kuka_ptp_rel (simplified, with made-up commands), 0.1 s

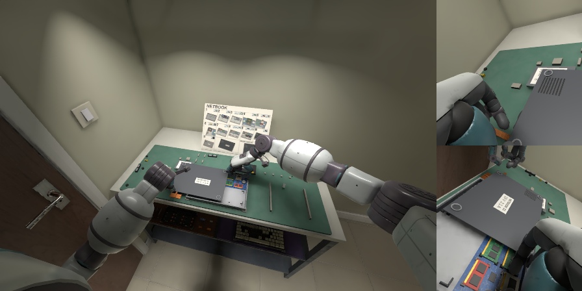R joints 73 26 -82 76 95 -57 -48, 682 29 30, -7 -5 -100, 1 100 -5, 12, tips 24 35 133, 26 79 135, 9 55 79. L joints 9 33 -10 124 0 -95 68, 533 357 59, 7 -4 -100, -67 -74 -1, 10, tips 24 -37 133, 26 -80 135, 9 -54 93. Torso joints 554. Base. Head 13 41. Camera 130 19 722, 74 17 -65, 22 -98 0

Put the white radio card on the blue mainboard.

R: PTP_REL {A1 -0.30, A2 0.12, A3 0.25, A4 0.00, A5 0.34, A6 0.13, A7 -0.41}
R: GRIP(0.0)
L: GRIP(10.2)
